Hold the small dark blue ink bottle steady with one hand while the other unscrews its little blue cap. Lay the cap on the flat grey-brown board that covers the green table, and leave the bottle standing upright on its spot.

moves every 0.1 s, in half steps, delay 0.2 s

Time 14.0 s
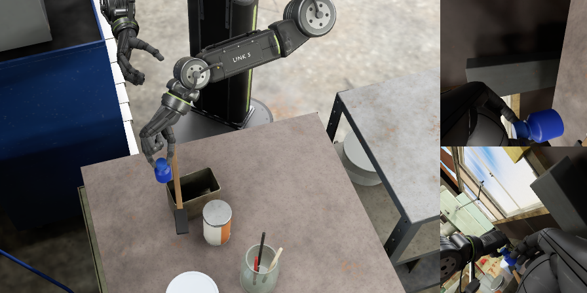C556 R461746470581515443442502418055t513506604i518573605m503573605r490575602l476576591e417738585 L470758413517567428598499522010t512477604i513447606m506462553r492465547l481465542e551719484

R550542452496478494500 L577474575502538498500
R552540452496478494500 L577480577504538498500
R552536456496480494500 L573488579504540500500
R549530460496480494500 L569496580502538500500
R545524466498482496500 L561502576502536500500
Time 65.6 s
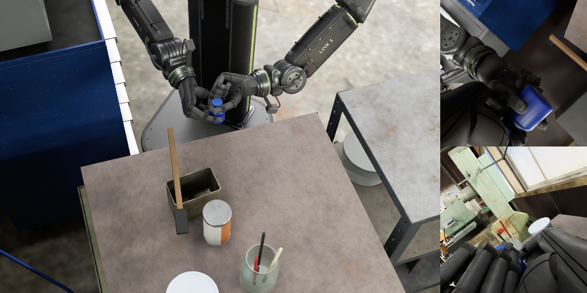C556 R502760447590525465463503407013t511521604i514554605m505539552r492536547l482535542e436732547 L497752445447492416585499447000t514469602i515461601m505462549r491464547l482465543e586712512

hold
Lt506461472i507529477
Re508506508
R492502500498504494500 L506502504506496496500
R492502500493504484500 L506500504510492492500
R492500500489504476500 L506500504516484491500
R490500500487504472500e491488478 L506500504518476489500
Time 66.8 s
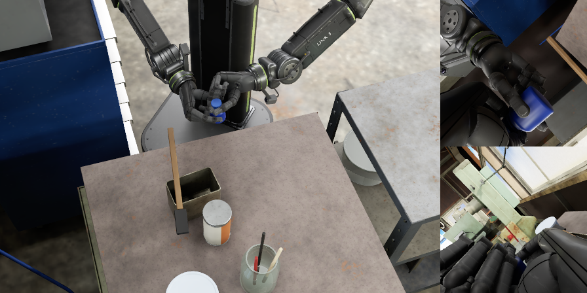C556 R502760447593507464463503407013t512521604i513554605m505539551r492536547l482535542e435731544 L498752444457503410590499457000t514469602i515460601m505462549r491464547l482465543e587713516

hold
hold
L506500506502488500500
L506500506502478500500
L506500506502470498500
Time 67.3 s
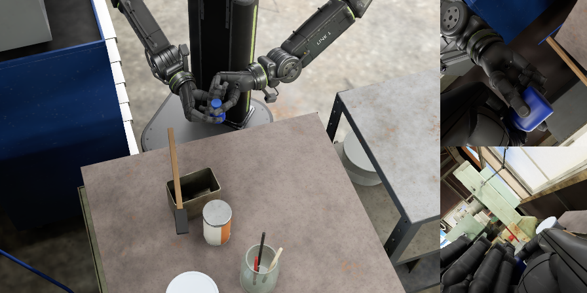C556 R502760447593506464463503407013t512521604i513554605m505539551r492536547l482535542e435731544 L498752444458504410591499457000t514469602i515460601m505462549r491464547l482465543e587713516

L508500506502470498500
L508502506502478498500
Lt506461471
hold
hold
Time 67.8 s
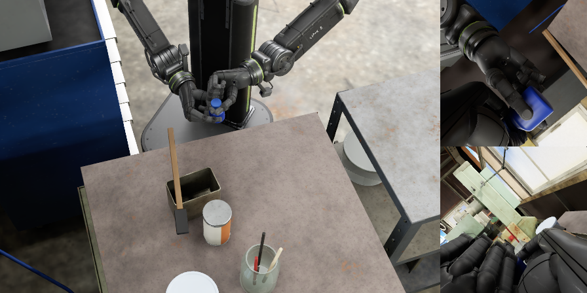C556 R502760447593506463463503407013t512521604i513554605m505539551r492536547l482535542e435731544 L498752444472504404596499472000t514469602i515459602m505462549r491464547l482465543e583720527

Rt508548469i509458470
hold
L506500506502492498500
L506502506502482498500
L506502506502474498500
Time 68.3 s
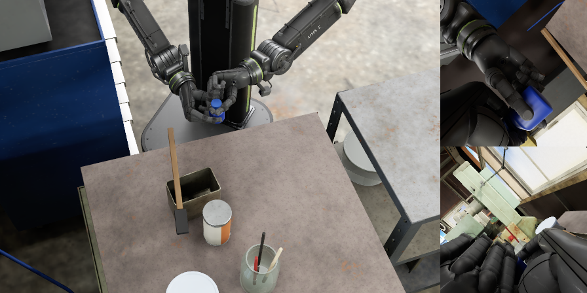C556 R502760447593506463463503407012t513522604i513554604m505539551r492536547l482535542e435731544 L498752444474504404596499474000t514469602i515459602m505462549r491464547l482465543e582720528

L506502506502470498500
L506502506502474498500
L506502506502482500500
hold
hold
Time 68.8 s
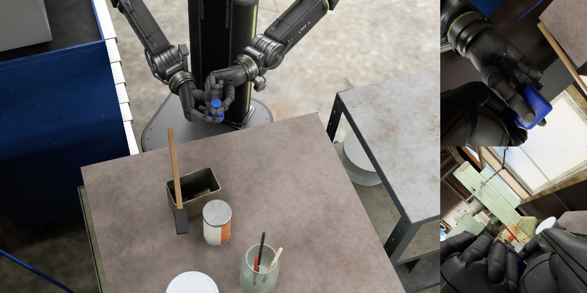C556 R502760448593506463463503407012t513522604i513554604m505539551r492536547l482535542e435731544 L499752444488504401599498488000t515468602i515459602m505462549r491464547l482465543e574727538

hold
hold
Rt507545472i509460474r500501500 L504502506502510500500t503468480i506525483m500500502
Rt506540479i507465481 L504502506500522500500t501488495i502510496m500500501
Rt505534484i506471486 L504502506500532500500t500501500i500500501
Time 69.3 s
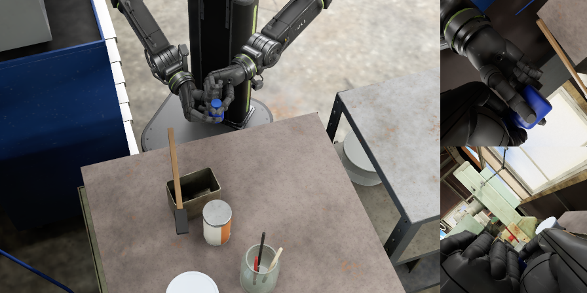C556 R502760447593506463463503407012t513522604i513554604m505539551r492536547l482535542e435731544 L499752444491504400600498491000t515468602i515459602m505462549r491464547l482465543e572728541

Rt504531487i505474489 L506502504500536502500t500501500i500499500e569438408
Rt504529489i504477491 L506502504502536502500t500501499i500500499
Rt504527490i504479492 L506502504500536502500t500501499i500501498
Rt504526491i504480493 L506502504500530502500t499506501i500495500m500501502r500500501l500500501
Rt504525492i502481493 L506500504500524500500t498513502i499486501m500501504r500501504l501502502
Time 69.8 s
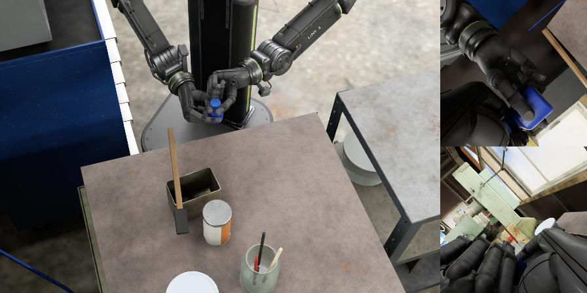C556 R501760447592506462462503407012t512521604i513553605m505539551r492537547l482535542e435731544 L498752444470503405596499470001t515471602i514454604m505462550r491464547l482465543e583719526

Rt502524492i498482493 L504500502500516500500i499483501m500503509r500501503l500501504
Rt502523493 Li499484501m500501509r500501505l500501503
Rt502522493i500482494 Lt499503501i500494501m500501511r500500503
Ri502483494 Li500501501m500499505r500500503l500500501
Ll501500501
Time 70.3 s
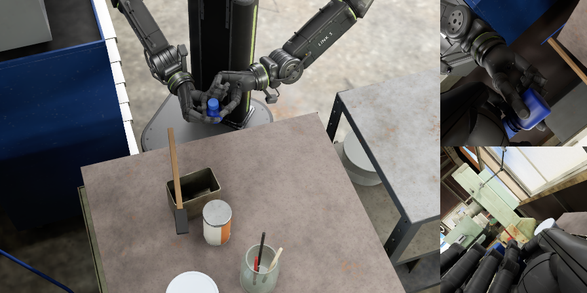C556 R501760447592506462462503408012t515521604i513553605m505539551r492537547l482535542e435731544 L498753445456502410590500456020t513483604i513437604m505465558r491465551l482467546e588712515

Rt499521493i502483494 Lr500500502l501500501
Ll501500501
Ll500500501
R502498502500498502500 L502500502500504500500r500501501l500500501
R500498500500490504500 L504500502498514502500l500500501
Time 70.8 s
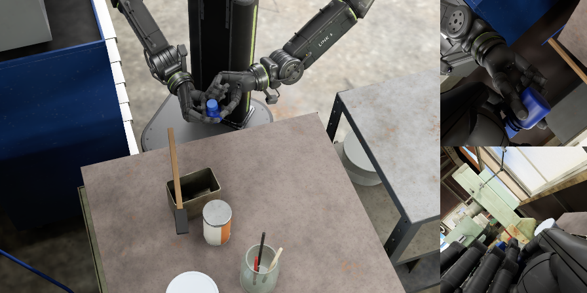C556 R501760447592505462462503408012t516522604i513554605m505539551r492537547l482535542e435731544 L498753445455502411589500455021t513484605i513437605m505464563r491465554l482467548e588711515

R500498500500484506500t498521493 L506500504498526504500l500500501
R498500500500476508500 L508498502496536504500
R498500500500472508500 L508498502496542504500
R498500500500470510500 L508500502496544504500l501500501
R496500500500470512500 L508500504498544504500
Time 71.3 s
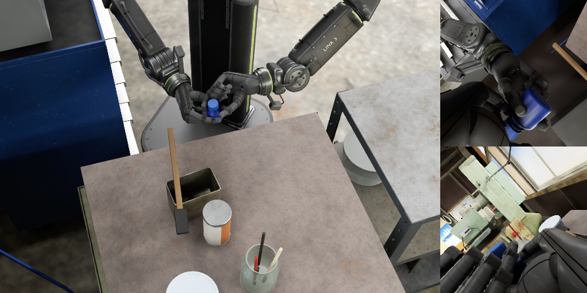C556 R501760447595508469469502405012t515522604i513554605m505539551r492537547l482535542e431728540 L498752446445500417583501445021t513484605i513438605m505464563r491466555l482467549e588708509

R496498500500470512500t498521493 L508500504498544504500
R496498502500470512500 L508498504496546502500
R498498500500470510500 L506498504496546502500
R500500500500472510500 L504500504496544502500
R500498500500476510500e517470471 L502500504498540504500
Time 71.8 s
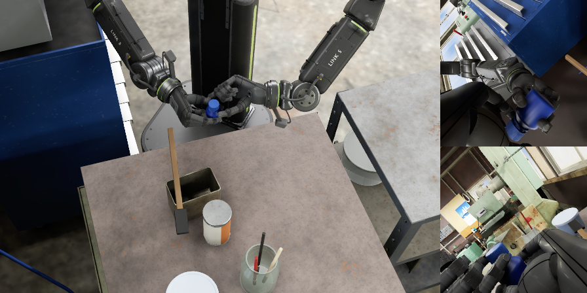C556 R500761447598516492492500400012t514521604i513553605m505539551r492537547l482535542e425718528 L499752447419496442558501419021t513484605i513438605m505464563r491466556l482467550e585705499

R498498502500480508500 L500498502498534504500
R500498502500482508500 L498498502498528502500
R500498504500486506500 L496498502498520500500
L498498502498512500500
R500498502t498521493
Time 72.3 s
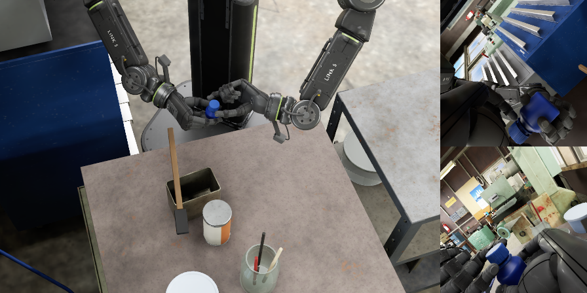C556 R500761448597522508509500400012t514521604i513553605m505539551r492537547l482535542e428712522 L499752448407493465535500406021t513484605i513438605m505464563r491466556l482467550e578707492

hold
hold
hold
Li500499500
Lt500506501i500492501
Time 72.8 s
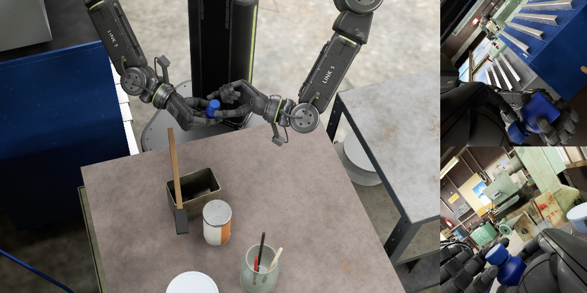C556 R500761447597523511511500401013t513521604i513553605m505539551r492537547l482535542e429710521 L499752448405493469532500405021t513484605i513438605m505464563r491466556l482467550e576707491

Lt500515501i500483501
Lt500522499i500477499
Lt500521497i500481497
hold
Li500496499
hold
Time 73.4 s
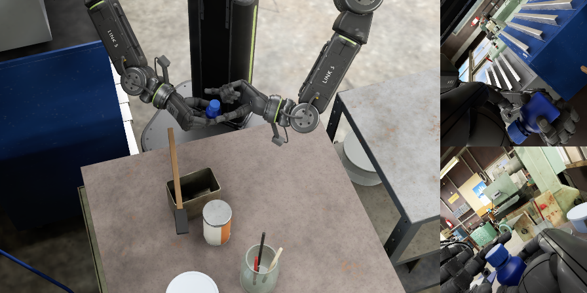C556 R500761448597523511511500401013t513521604i513553605m505539551r492537547l482535542e429710521 L499752448405493468532500405052t513504605i513415605m505464563r491466556l482467550e576707491

hold
L496500502t500491500i500505501
L494498500t500487496i500510499
L492498498t500483489i500512494
L492498498t500487488i500513488
L492498500t500488491i500511488
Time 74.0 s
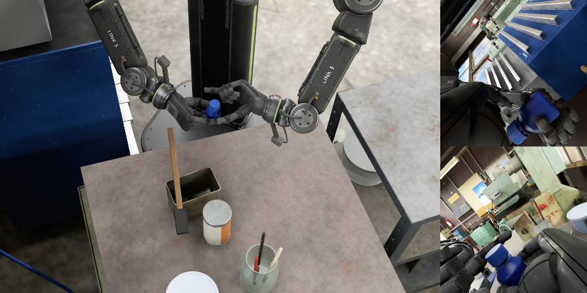C556 R500761448597523511511500401013t513521604i513553605m505539551r492537547l482535542e429710521 L499752448405493468532500405050t513503603i513417605m505464563r491466556l482467550e576708490

L494498500t500495496i501510493
Li500503497
Lt501498499i501503499
L500500502t500497499i500502499
Lt501493499i501506499m500500498r500500498l500500499
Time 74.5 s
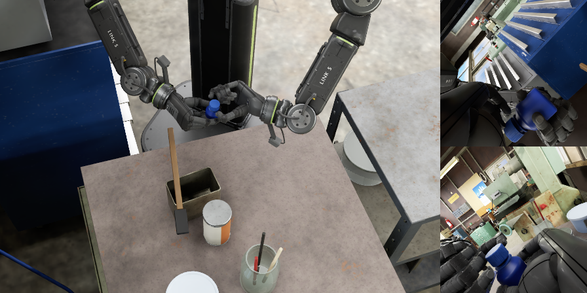C556 R500761447597523511511500401013t513521604i513553605m505539551r492537547l482535542e429710521 L497752447405493468532500405026t513488591i513434592m505464562r491466556l482467550e575708490

Lt501490498i501509498m500500497l500500498
Lt501489498i502510497r500500497
Lt500503501i500497501m500500502r500500501l500500501
Lt500507501i499493502
Lt500508502i498492504m500500502
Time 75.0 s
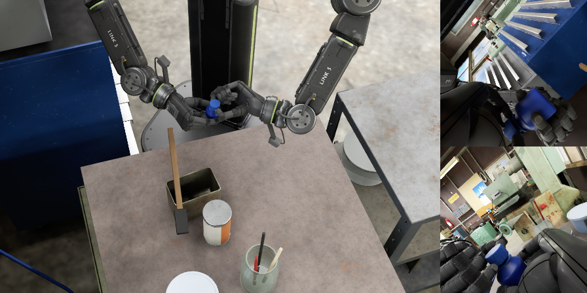C556 R500761448597523511511500401013t513521604i513553605m505539551r492537547l482535542e429710521 L497752447405493468532500405012t514478589i515443589m505463560r491466554l482467548e575708490

Lt501508507i498491509
Lt501514513i498484513
Lt500521512i499480510
Lt501520507i501485505
Lt499514501
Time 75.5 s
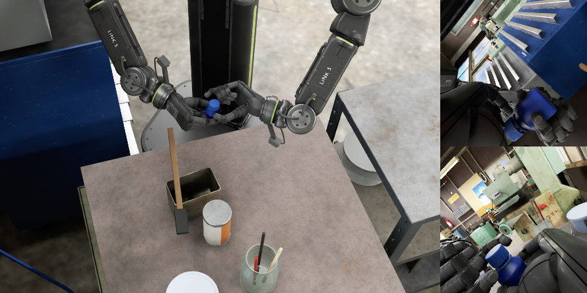C556 R500761448597523511511500401013t512521604i513553605m505539551r492537547l482535542e429710521 L497752447405493468532500405035t515493600i512425603m505464562r491466555l482467550e575708490

Lt498506499i501496499
Lt498502499
hold
Lt499501500
Lm499500501
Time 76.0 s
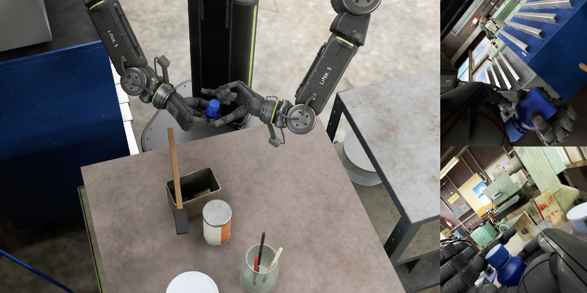C556 R500761448597523511511500401013t512521604i513553605m505539551r492537547l482535542e429710521 L497752447405493468532500405058t513510603i513414605m505464562r491466555l482467550e575708490

hold
hold
L498498504502500494500t500496501i500504500
L498500506504500488500t500491501i500509500m501500500
L498500506504500488500t500488501i500511500
Lt500487500i500507499
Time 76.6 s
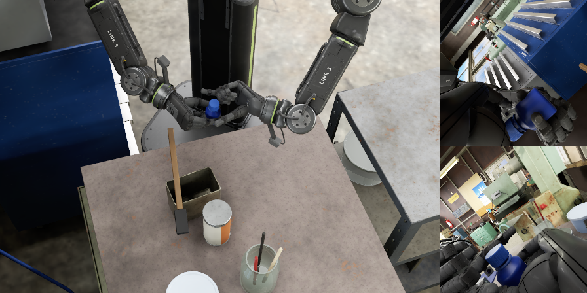C556 R500761447597523511511500401013t512521604i513553605m505539551r492537547l482535542e429710521 L497752447405494468532500405057t512510603i513416605m505464562r491466555l482467550e575708490

Lt500488500i500507499
Lt500488500i500511500
Lt500487500i500512500
Lt500497500i500502500
L500498502t501491499i501508499m500500499r500500499l500500499
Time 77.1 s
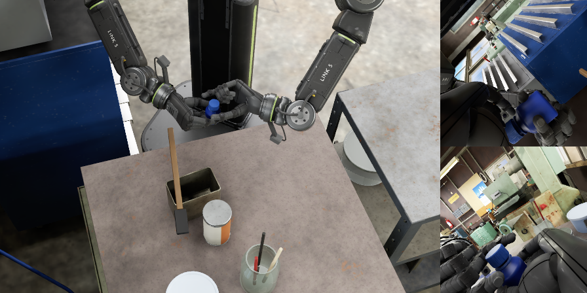C556 R500761448597523511511500401013t512521604i513553605m505539551r492537547l482535542e429710521 L497752447405500468532500405031t512492604i513431605m506464562r491466555l482467550e576706490

Lt501485497i501515497m500500497r500500497l501500498
Lt502480496i502519496
Rt500525491i504482493 Lt501480495i502518495m500500497l501500498
Rt503538481i506469483m500499502r500499501l500500501 Lt503472488i504524488m500500497r500500498l500500498
Rt507548469i508459471 Lt506461475i507534475r500500498
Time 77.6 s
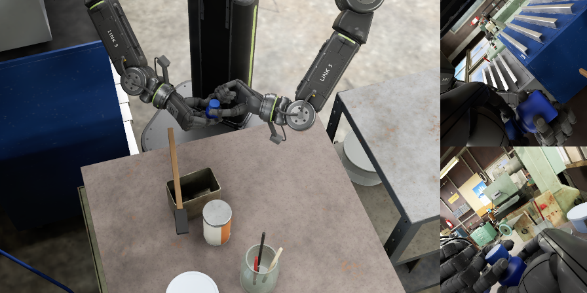C556 R500761448597523511511500401013t512521604i513553605m505539551r492537547l482535542e429710521 L497752447405500468532500405006t513475603i514449603m506464559r491466553l482467548e576706490

Rt508548468 Lm500500498r500500498l500500498
Lt507461473i508535473m500500498r500500498
Rr500501499 Lt506462474i507532475m500500499r500500498l501499498
Li507532476r500499498
Lt506462473m500501500r500499498l500499498
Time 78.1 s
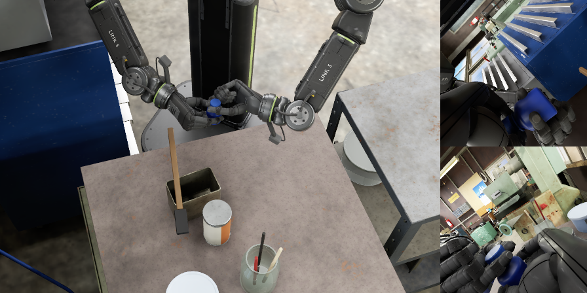C556 R501761448597523511511500401011t512522604i514552605m505539551r492536548l481535543e430711521 L496752447405499468532500405000t514469602i515455601m506462553r492466550l482467546e576706490

hold
R494498500500502498500 L504500504502496500500
R494498502500510496500e488516514 L502500506502482498500
R494498502502516494500 L500500506500468498500r500499499l500499499
R494498502500520494500 L500500506500458500500
R496496502500522492500 L498500506500454500500
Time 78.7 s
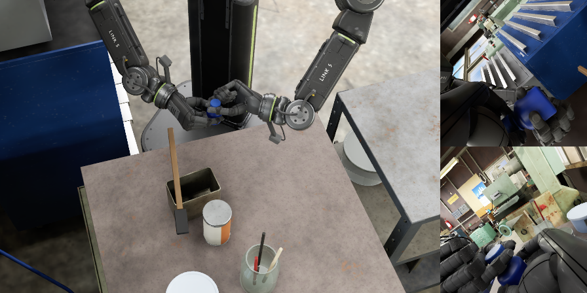C556 R501761448597522509509500400011t512522604i514552605m505539551r492536547l481535543e429711522 L496752447406499465535500406000t514469602i515456601m506461552r492466548l482466543e577706490

R496496502500522492500 L500502504500454500500
R496496502500520494500 L500502504502460500500
R496498500500514496500 L502504504502472500500i507529477r500499500
Rt509548468l500500499
hold
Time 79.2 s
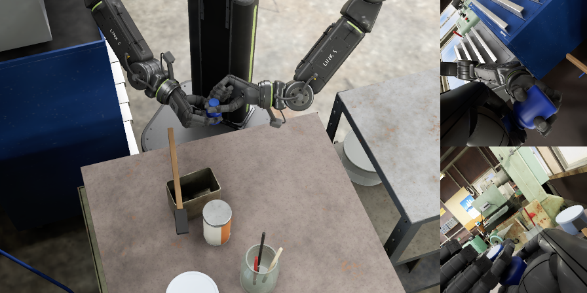C556 R500761448598518495495500400012t511522604i515552605m505539552r492536547l481535543e426717528 L495752446421499439561500421000t514468602i515457601m506462549r492465547l482465543e584705498

hold
hold
R498496502500510498500 L502502502500484500500e508500512
R498496502498516496500 L500502502500468500500
R498496502498522494500 L500502504500456498500
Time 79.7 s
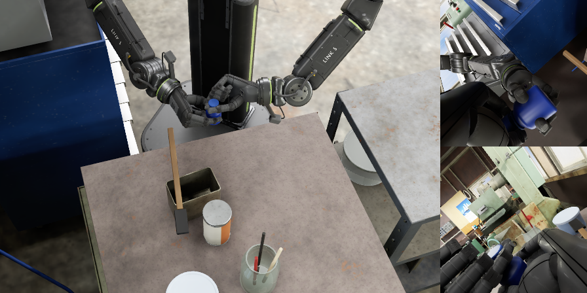C556 R500761447598517492492500400012t511522604i515552605m505539552r492536547l481535542e426719529 L495752446425500434566501425000t514468602i515457601m506462549r492464547l482465542e585706500

R498496502498522494500 L502504506500456498500
R498496502500518496500 L504504504500468498500i506526480
Rt512548468i508461472 L506504504500482500500t505464473i506528480
hold
R496498500500502498500 Lt507463473i507529478
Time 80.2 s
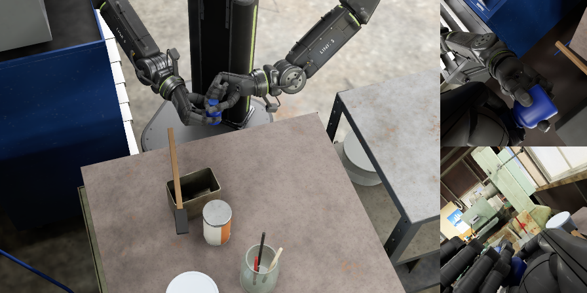C556 R500761447597514481480500402012t509522604i515552605m505539552r492536547l481535542e427724535 L496752445443500418582500443000t514466601i515459600m505463550r492464547l482465542e587709508

L504504504i508531475
Lt507465474i508532474
Rt513548467i508461473m500499501
R498496500500504498500 L502504506500490500500
R498496500500512496500 L502504506500476500500
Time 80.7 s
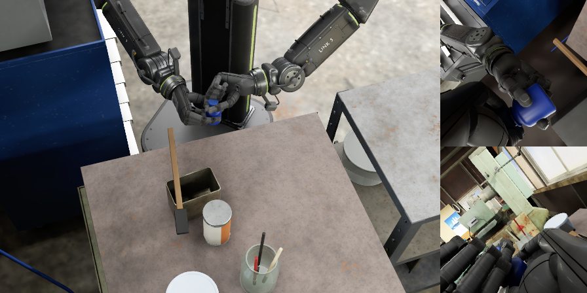C556 R500761447597513479478499402012t509521604i514552604m505539552r492536547l481535542e428725536 L496752445445500416584501445000t514464601i515458601m505462551r492464547l482465542e587709509

R500496500500518494500 L502504506500464500500
R500496502500522494500 L504502508498456500500t507465473
R500496502500518494500 L506504508498460500500
R498498502500512496500 L506504508500474500500
hold
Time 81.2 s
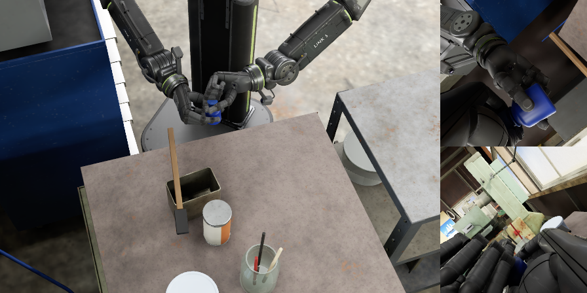C556 R500761447595511471471499404012t510521604i514552604m505539552r492536547l481535542e431729541 L496752444459500409591501459000t513463601i515458601m505463551r492464547l482465542e585715518

Rt513549466i508462473 Li508533474
R500498496
Li508533473
hold
Re490496492
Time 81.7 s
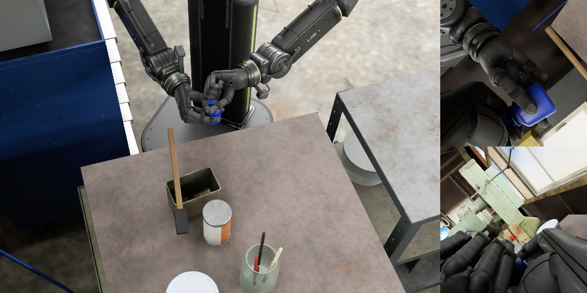C556 R500761447594509466466499406012t511521604i514551604m505539552r492536547l481535542e433730543 L496752444470500405595501470000t512462600i515457602m505463552r492464547l482465542e582720525

R500496500e483490485
Re479486479
Re477482475 Lt509466474
Rt514549466i509462474e475480473
Re475476469
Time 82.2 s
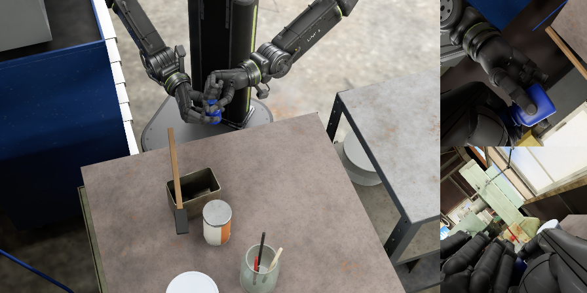C556 R500761447594509466466499406012t511521604i514551604m505539552r492536547l481535542e432729541 L497752444470500405595501470000t512462600i515457602m505463552r492464547l482465542e582720525

Re477472465
R498496500502506498500e487480478 L502504506498488500500
R498496498500512496500e500496496 L502506506498474500500i509534472
R498496500500514496500 L502506508500472500500
R500496500i509463475 L504506510500480500500
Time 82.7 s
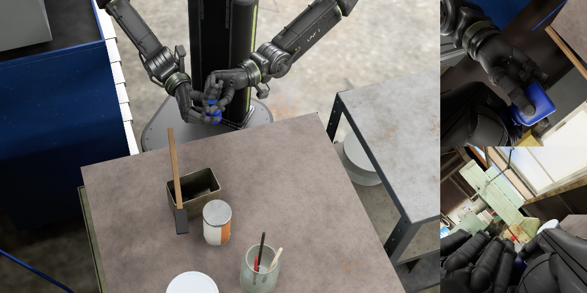C556 R500761447593509465465499406012t513521604i514551604m505539551r492536547l481535542e427725536 L497752444471500404596500471000t513462601i515457602m505463552r492464547l482465542e582720526

hold
Li509535471
hold
hold
Rt511547469i508465478 L502504508498504500500t507477486i506526484
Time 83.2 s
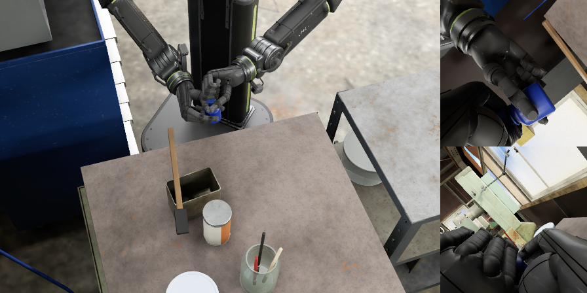C556 R500761447591507460460499408012t514521604i514551604m505539551r492536547l481535542e429726537 L497752444483500402598500483000t512461600i515456602m505463552r492464547l482465542e576726534

Rt511542476i506471484 L502502508500510500500t502494497i501507497m500499500
Rt510537482i504476489 L500502508500516498500t500501500i500499500m500500499
Rt510533485i503480492 L500502506502520498500i500499500m500500499
Rt509531487i502482493 L502502504502520498500t500501500i500499500m500500499
Rt508528489i502483494 L502502506502520498500t500501500i500499500
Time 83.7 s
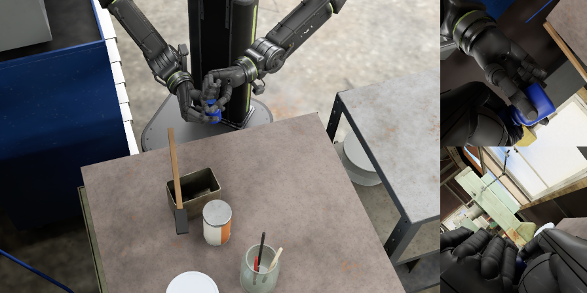C556 R500761447591507460460499408012t514521604i514551604m505539551r492536547l481535542e429726537 L497751444479501402598500479000t513463601i514455603m505463552r492464547l482465542e578724531

Rt506527490i502484494 L502502506502516500500t500511501i499491501m501500502r500501502l500501502
Rt505525491i502485495 L502500506502514500500t500521503i499482502m501500507r500502503l500501503
Rt503524492i502485495 Lt501524502i499480501r500502505l501502505
Rt499522493 Lt500513502i499483500m500500507r500500504l500501503
Rt497521493 Lt500504500i499495500m500500505r500500502l500500503
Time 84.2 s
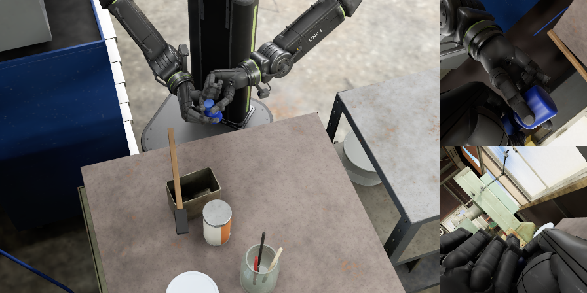C556 R500760447591507459459499409011t519522604i513552605m505539551r492536547l481535542e429726537 L496751444466503406594500466002t512470602i514447604m505463553r492465548l482465543e584718522

Rt496520493 Lt500498501i500504501r500500502l500500502
Li500507500
Rt496520493 Li500505500r500500502
Ll500500501
Lr500500502
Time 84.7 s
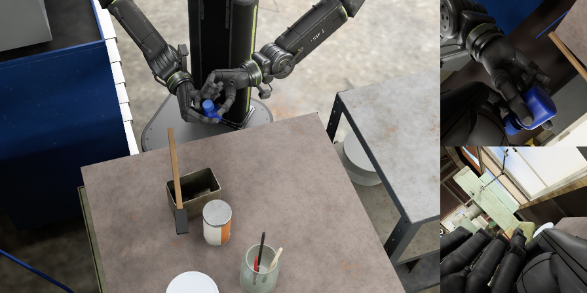C556 R500760447591507460460500409010t520523604i513553605m505539551r492536547l481535542e428726537 L496752445464503407593500464024t512485605i513434605m506464562r492466553l482467549e585716521

R502498502500494500500 L502500506498508500500t500505499i500496500m499500500
R502498502502486504500t495520494 L506502512498522502500l501501501
R500498500502478506500 L509502518496534502500t500505500
R500500500502472508500 L515506521496540504500t500502500
R500500500502470508500e483460457 L517504517496542504500
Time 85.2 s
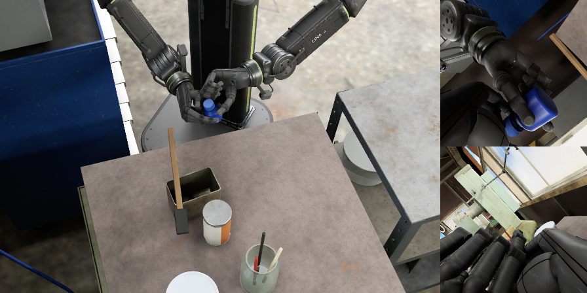C556 R500760447592508463462500407011t518522604i513553605m505539551r492536547l481535542e428725536 L496751446459502409591500459027t512488604i512433605m505464562r492466556l482467550e586715518

R500500500502470510500 L518502511498542504500
R500498500502470510500e495462464 L516500505498542504500
R500498500502472510500t498521493i503485495 L514500500498542502500
R500498500502472508500 L512500496496544502500
R500498502502470508500e515466467 L510500496496544502500
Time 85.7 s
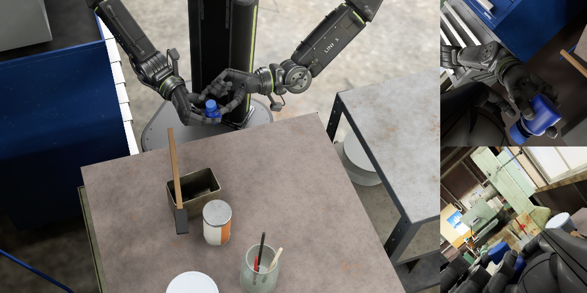C556 R500761447597514482482499402012t516522605i513553605m505539551r492536547l481535542e424717527 L498752449435499424576501435029t512490604i512432605m505464562r492466556l482468550e588705506

R500498502502470508500t497521493 L510500496496544504500
R500500502502470510500 L510500496498542504500
R500500502500476508500e529482481 L508500496498542502500
R502496502500484506500 L506500496498542502500
L504500496498536502500
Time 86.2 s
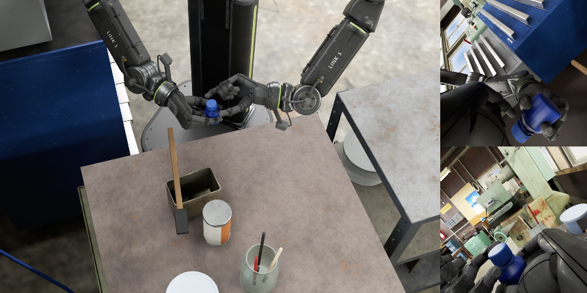C556 R500761448598519502502500400012t514522604i514553605m505539551r492536547l481535542e427710521 L500752449416495446554500416029t512490604i512432605m505464562r492466556l482468550e583705497

R500498502500496502500
hold
hold
hold
hold
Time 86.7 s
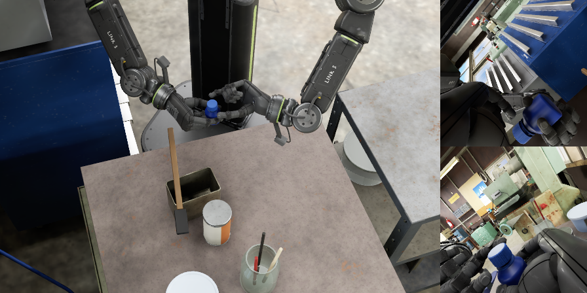C556 R500761447597522511511500401012t514522604i514553605m505539551r492536547l481535542e430708519 L500753448405494469531500405029t512490604i512432605m505464562r492466556l482468550e577707491

L500494502502500486500
R500498502500500502500e496506506 L500492502507500472500
R500498504498500504500 L500488502509502460500
L500490502512502456500
R500498504498500504500 L500488502514502456500
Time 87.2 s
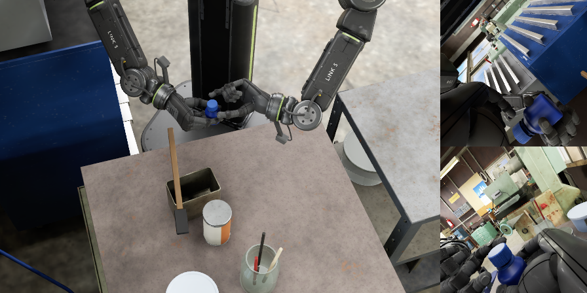C556 R500761448597522511511500401012t514522604i514553605m505539551r492536547l481535542e430708519 L500752448405498469531500405029t512490604i512432605m505464562r492466556l482468550e579705491

L498490502514502456500
R500498502498500504500 L496490502514502456500
Re496506508 L496490500512502456500
R500498502498502504500 L496490500512502456500
L496490500512502456500
